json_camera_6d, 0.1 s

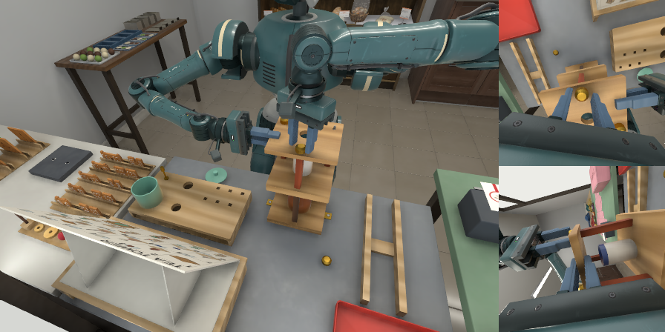R 65 -70 644, 94 18 -29, 7 72 69, 12. L 118 -52 577, 7 72 69, -71 -45 54, 35. Base. Camera 1418, -7 -72 -69
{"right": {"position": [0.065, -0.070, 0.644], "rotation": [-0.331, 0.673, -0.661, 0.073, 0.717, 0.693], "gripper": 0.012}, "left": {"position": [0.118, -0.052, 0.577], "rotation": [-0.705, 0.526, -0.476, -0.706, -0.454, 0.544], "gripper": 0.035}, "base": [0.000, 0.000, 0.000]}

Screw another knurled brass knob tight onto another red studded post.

{"right": {"position": [0.066, -0.070, 0.644], "rotation": [-0.330, 0.674, -0.661, 0.075, 0.717, 0.693], "gripper": 0.000}, "left": {"position": [0.119, -0.050, 0.579], "rotation": [-0.705, 0.526, -0.477, -0.706, -0.453, 0.544], "gripper": 0.035}, "base": [0.000, 0.000, 0.000]}
